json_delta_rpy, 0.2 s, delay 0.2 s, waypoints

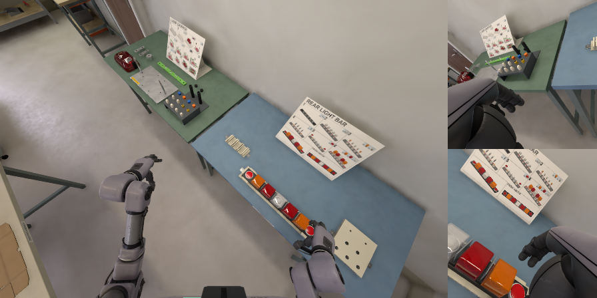R 152 -355 166, 0 0 -100, 71 -71 0, 80, tips 15 -1 124, 25 94 126, 5 94 126, -11 40 66, -27 37 59. L 400 309 232, 0 0 -100, -100 0 0, 96, tips 15 12 123, 26 -105 124, 5 -106 125, -16 -106 122, -40 -102 103. Base. Head 0 66. Camera 220 0 892, 41 0 -91, 0 -100 0

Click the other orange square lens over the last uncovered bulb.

{"done": true}
